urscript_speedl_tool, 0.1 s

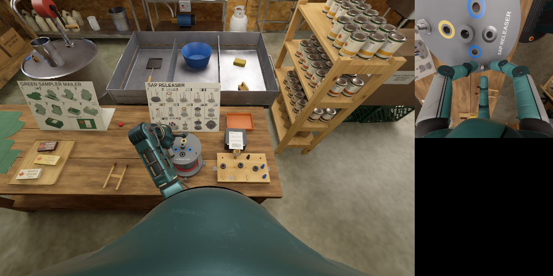R -180 691 373, 0 100 1, -42 1 -91, 28, tips 0 -22 153, 19 11 152, -20 11 153. Base. Head 1 57. Camera 900, 0 84 54, 100 0 0

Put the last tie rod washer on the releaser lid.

speedl(in_tool([0.058, -0.010, -0.093, 0.01, -0.01, 0.04]), a=5)
rq_move(225)
set_thumb([0.000, 0.025, -0.015])
set_index([-0.041, -0.026, -0.020])
set_middle([0.037, -0.026, -0.020])
set_base([0.000, 0.000, 0.00])
set_head([0.00, 0.00])
